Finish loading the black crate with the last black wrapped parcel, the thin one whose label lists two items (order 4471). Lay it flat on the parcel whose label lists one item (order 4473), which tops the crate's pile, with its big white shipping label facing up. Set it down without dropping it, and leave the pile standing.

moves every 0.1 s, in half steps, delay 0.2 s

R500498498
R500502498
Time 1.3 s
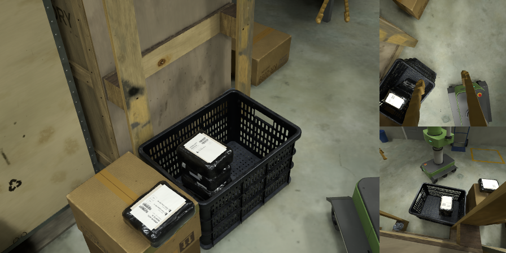C543 R629726635500600500600500502096e667579528

R500516498e492536529
R500530500e494552527
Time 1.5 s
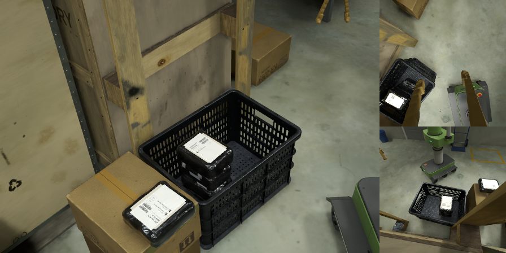C543 R629727635500600500600500502096e667579528

R500534500e495558526
R500522498e495544526
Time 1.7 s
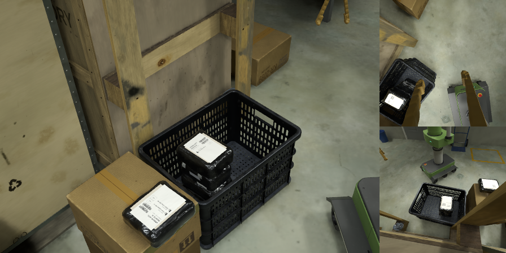C543 R629730635500600500600500502096e667583529

hold
hold
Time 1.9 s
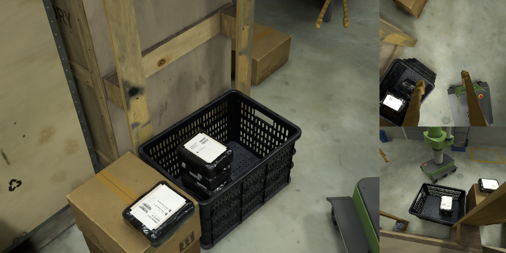C543 R629733635500600500600500502096e667586528

hold
hold
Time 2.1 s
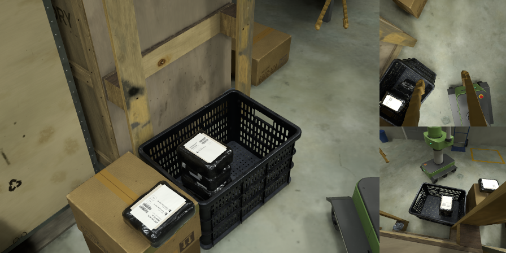C543 R629733635500600500600500502096e667586528

hold
R488500496500498502500
R473502494
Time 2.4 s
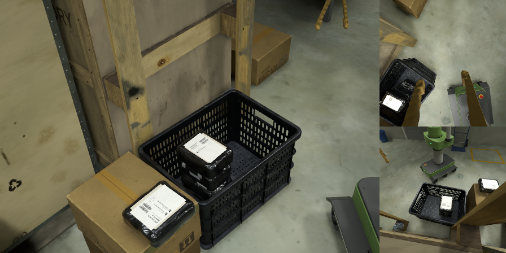C543 R629733635500600500600500502096e667586528

R449506489501494506500
R429510485501490508500
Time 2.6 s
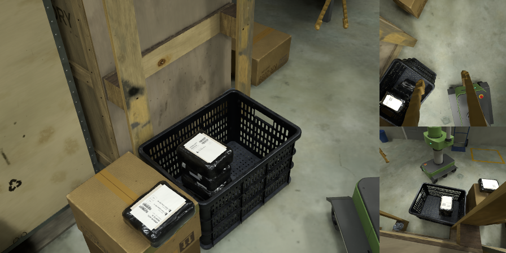C543 R627734634499600500600501503096e666586529

R412512480501488510500
R398514476500488512500
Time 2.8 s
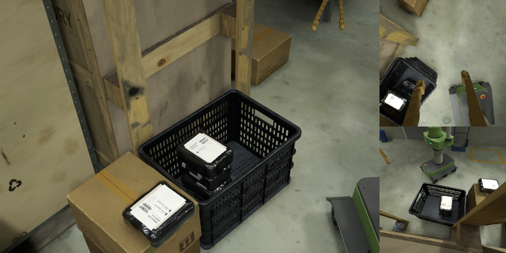C543 R621734633497600500600503506096e663587529

R395514470498488514500
R393514468498488514500
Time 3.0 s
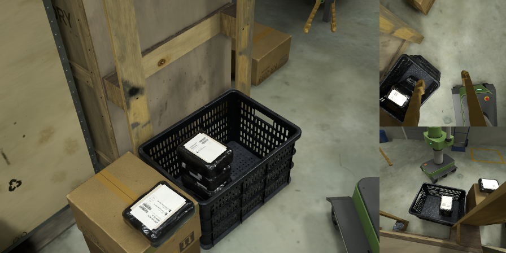C543 R611736631494600500599506510096e660588529

R396514466498488514500
R396512460498486514500
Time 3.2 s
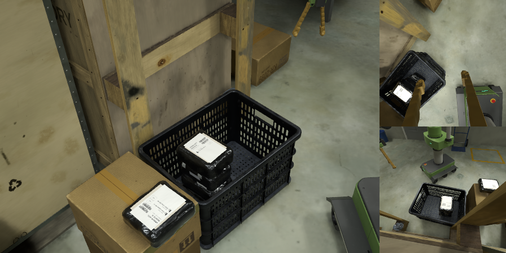C543 R600738628489599499598511514096e656589530

R399512456498486514500
R399512454498488514500
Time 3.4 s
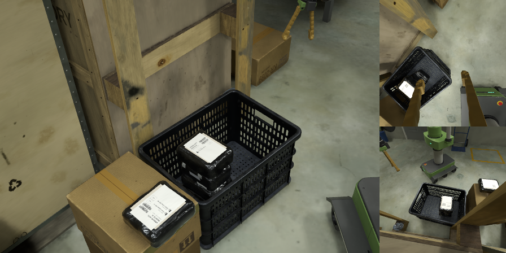C543 R586740624484599498597516520096e652591530

R401512453498488514500
R402510447496488514500
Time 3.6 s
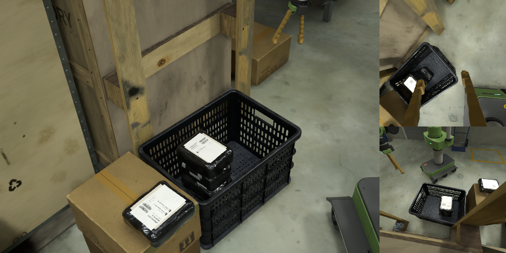C543 R578741620481598497595519524096e648592530

R403510443496488514500
R405510443496488514500
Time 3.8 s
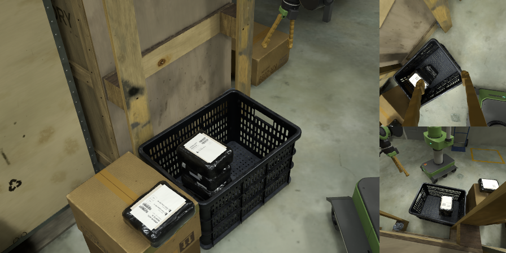C543 R568743615477597495593524528096e644594529

R407510439496488512500
R410510436496488512500
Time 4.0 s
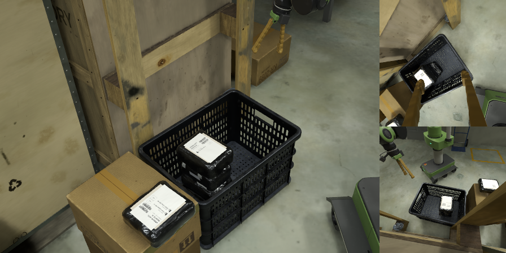C543 R555744608472596492590529532096e640595529

R412508434494488513500
R414508432494488513500
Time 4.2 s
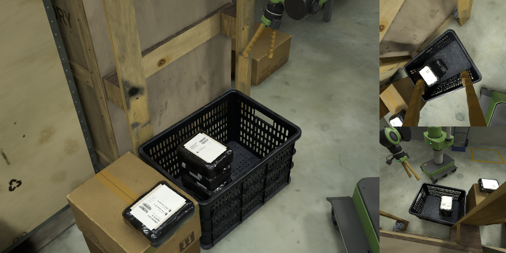C543 R547745603470595490588532535096e635597527

R415508428494488511500
R417506424494488511500
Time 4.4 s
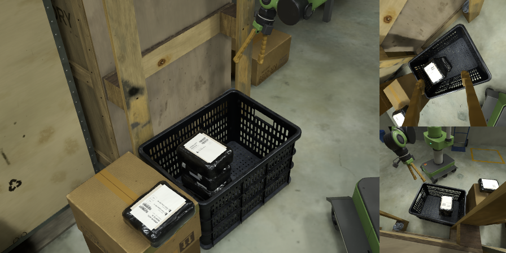C543 R538746596466593487585537538096e631598526

R421506423494488511500
R422506421494488513500
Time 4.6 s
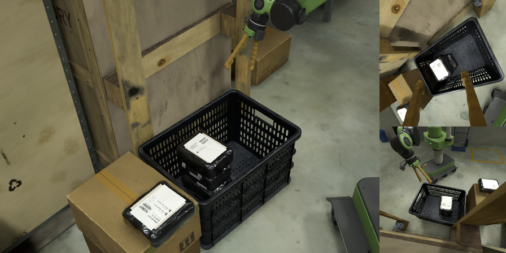C543 R529747588463592484582540541096e627600525

R424506417494490513500
R426506416492490511500
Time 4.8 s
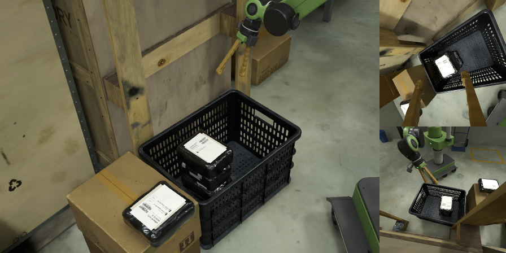C543 R520748580460590481578544544096e623602523

R431506412492488511500
R433506412492488511500
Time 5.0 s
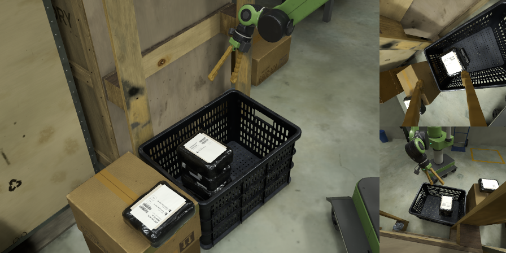C543 R510749569457587477574549546096e620603521

R435504411493490509500
R436504407493490509500
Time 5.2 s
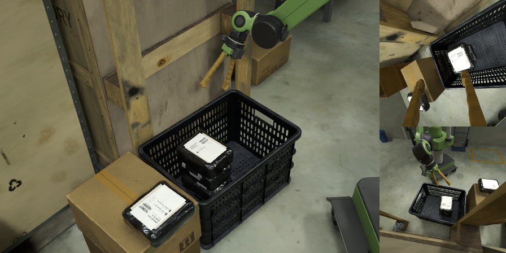C543 R503750560455585473570553548096e616605519

R440504405492490511500
R444504406492488511500
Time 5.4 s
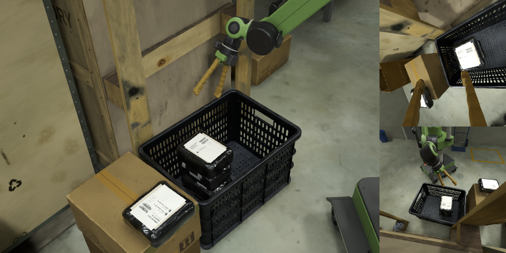C543 R497751553454583470567555549096e612607516

R446504404491488509500
R449504400491490509500
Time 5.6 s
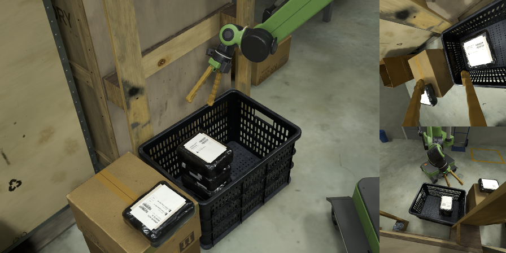C543 R491751543452581466563559550096e608608513

R453504399491490509500
R455502397491490509500
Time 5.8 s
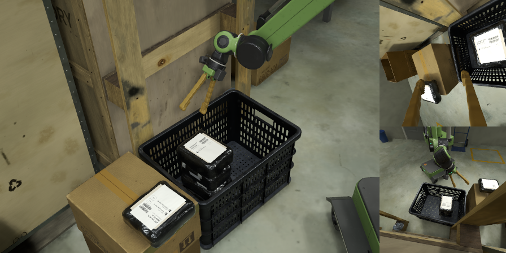C543 R485752532451578461559562551096e605610510

R457502397491490509500
R459502396491490509500
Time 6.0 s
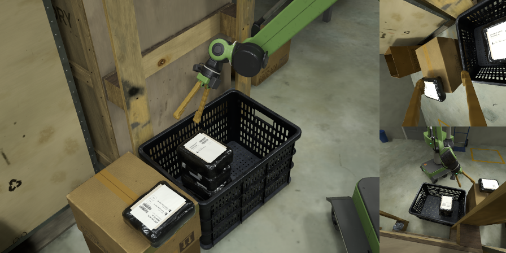C543 R480752522450575457555566551096e602612507

R464502394491490509500
R468502393491490507500
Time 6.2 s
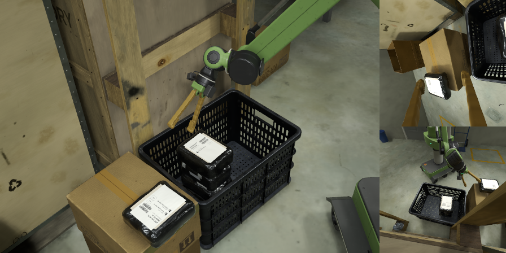C543 R475753511449572453551569551096e598614503

R470502393491490507500
R474502396489490507500
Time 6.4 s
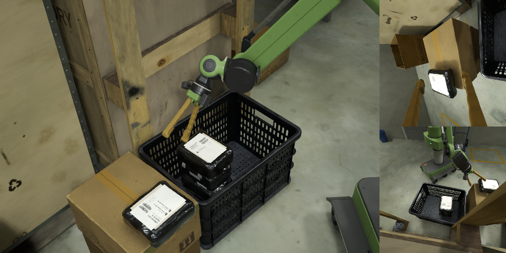C543 R472753499449569449547572551096e596615499

R478500404491490507500
R483500419491492505500
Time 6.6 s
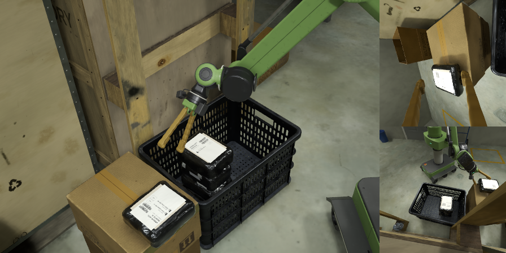C543 R468753488449567445544575550096e593617495

R490502442494494503500
R493500461
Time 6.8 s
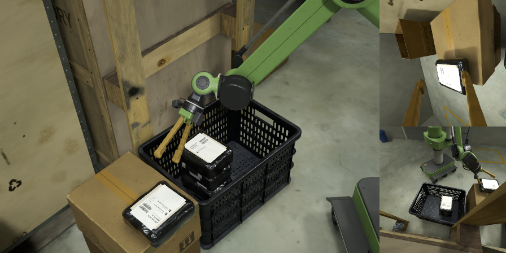C543 R466753478450564441541577549096e591619492

R498498482498498502500
hold
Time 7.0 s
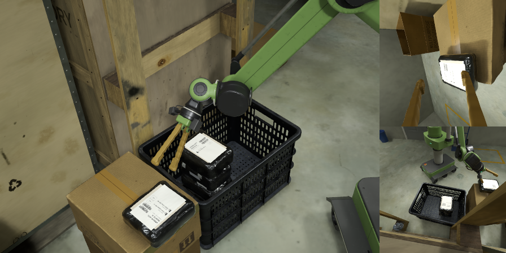C543 R465754473450562439539578548096e590620490

hold
hold
